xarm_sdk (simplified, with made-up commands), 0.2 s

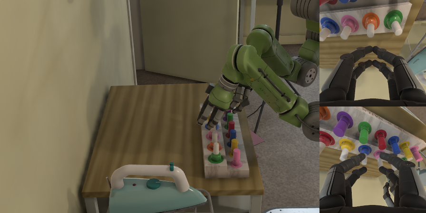R 388 14 138, 43 21 -88, -43 90 1, 30, tips 18 -23 147, 18 23 147, -18 22 147, -18 -22 147. L 471 134 151, 43 -5 -90, 11 99 0, 0, tips 18 6 147, 18 -7 147, -18 -8 147, -18 6 147. Base. Camera 530 1343 946, 6 -85 -52, -100 -4 -5
right.set_servo_cartesian([387.9, 13.8, 137.6, 179.6, 28.2, -154.8])
right.set_gripper_position(201)
right.move_thumb(18.0, -23.0, 146.8)
right.move_index(18.4, 22.8, 146.6)
right.move_middle(-18.4, 22.3, 146.7)
right.move_ring(-18.4, -22.3, 146.7)
left.set_servo_cartesian([471.0, 134.5, 150.8, 179.8, 25.4, 173.5])
left.set_gripper_position(0)
left.move_thumb(18.1, 5.6, 147.3)
left.move_index(18.4, -7.2, 147.5)
left.move_middle(-18.4, -7.6, 146.8)
left.move_ring(-18.4, 6.0, 147.1)
base.move(0.0, 0.0, 0.0)

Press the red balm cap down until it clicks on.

right.set_servo_cartesian([388.9, -41.5, 135.6, 180.0, 26.7, -161.6])
right.set_gripper_position(199)
right.move_thumb(18.0, -23.1, 146.7)
right.move_index(18.4, 22.7, 146.6)
right.move_middle(-18.4, 22.3, 146.6)
right.move_ring(-18.4, -22.2, 146.5)
left.set_servo_cartesian([436.9, 91.2, 151.7, 180.3, 25.0, 169.2])
left.move_thumb(18.1, 1.1, 145.4)
left.move_index(18.4, -1.4, 144.9)
left.move_middle(-18.4, -3.9, 145.0)
left.move_ring(-18.4, 1.2, 145.1)
base.move(-0.1, 0.2, 0.0)
